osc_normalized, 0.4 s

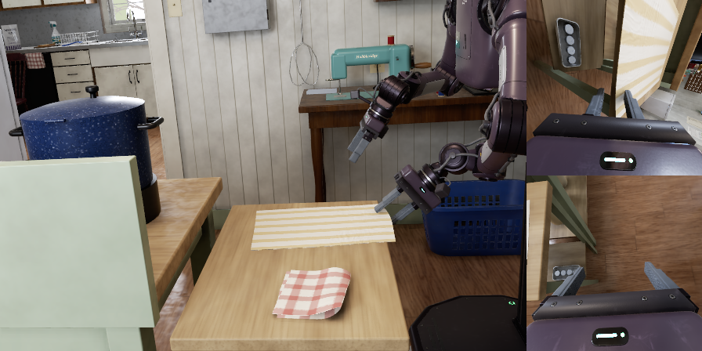R 403 -122 795, 56 0 -83, 0 -100 0, 110. L 339 170 715, 77 1 -63, 63 1 77, 36. Camera 449 1464 1224, 13 -95 -29, -99 -11 -8

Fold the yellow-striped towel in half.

[0.000, 0.000, 0.000, 0.000, 0.000, 0.000, -1.00, 0.063, 0.001, 0.103, -0.001, 0.000, -0.008, 1.00]
